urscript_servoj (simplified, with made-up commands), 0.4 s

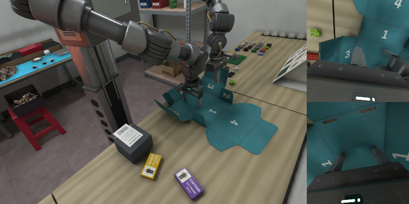R joints 58 -20 -108 45 -62 -16 86, 426 106 15, 2 4 -100, -93 36 0, 82. L joints 78 28 -114 91 -54 -16 -51, 524 214 107, 13 -5 -99, -36 -93 0, 0. Torso joints 886. Base. Camera 633 -568 596, -44 65 -62, 87 48 -12
right: servoj([1.0162, -0.3504, -1.8869, 0.7841, -1.0829, -0.2838, 1.5081])
right: rq_move(65)
left: servoj([1.3572, 0.4927, -1.9889, 1.5840, -0.9427, -0.2822, -0.8842])
left: rq_move(255)
set_torso([0.886])
set_base([0.000, 0.000, 0.0000])

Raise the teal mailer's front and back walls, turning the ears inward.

right: servoj([0.9889, -0.3594, -1.9094, 0.7321, -1.0385, -0.2707, 1.4708])
right: rq_move(64)
left: servoj([1.3231, 0.3397, -1.9619, 1.2111, -0.8139, -0.1913, -1.0659])
left: rq_move(254)
set_torso([0.885])
set_base([0.000, 0.000, 0.0003])
